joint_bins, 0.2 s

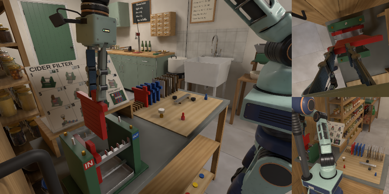R joints -34 43 39 67 -24 70 -20, 376 528 345, 1 15 -99, 100 -2 1, 31. Torso joints 445. Base. Camera -2 723 486, 65 -66 -38, -72 -69 -4

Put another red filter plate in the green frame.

128 132 126 137 125 116 130 0 128 128 128 128
